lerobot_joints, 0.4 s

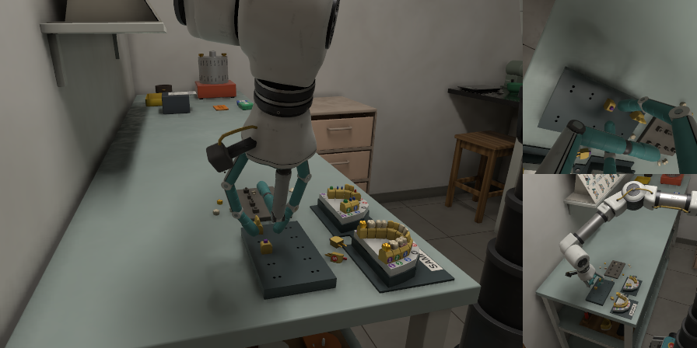R joints 99 -7 -122 63 -76 82 -28, 528 78 53, 2 -34 -94, 5 -94 34, 47, tips 0 53 154, 16 9 199, -16 9 199. Torso joints 402. Base. Camera 606 518 311, -15 -92 -36, -99 16 -1
{"j1.pos": 98.9, "j2.pos": -7.2, "j3.pos": -122.2, "j4.pos": 63.1, "j5.pos": -76.3, "j6.pos": 82.4, "j7.pos": -27.5, "grip.pos": 27, "thumb_x.pos": 0.0, "thumb_y.pos": 53.3, "thumb_z.pos": 154.0, "index_x.pos": 16.0, "index_y.pos": 9.3, "index_z.pos": 199.3, "middle_x.pos": -16.2, "middle_y.pos": 9.2, "middle_z.pos": 199.3, "t1.pos": 401.6, "forward.pos": 0.0, "left.pos": 0.0, "turn_left.pos": 0.0}

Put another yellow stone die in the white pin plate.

{"j1.pos": 98.0, "j2.pos": -7.4, "j3.pos": -122.6, "j4.pos": 62.6, "j5.pos": -76.8, "j6.pos": 81.8, "j7.pos": -27.7, "grip.pos": 28, "thumb_x.pos": 0.0, "thumb_y.pos": 53.8, "thumb_z.pos": 153.6, "index_x.pos": 17.2, "index_y.pos": 10.4, "index_z.pos": 198.9, "middle_x.pos": -17.4, "middle_y.pos": 10.4, "middle_z.pos": 198.9, "t1.pos": 401.6, "forward.pos": 0.0, "left.pos": 0.0, "turn_left.pos": 0.0}
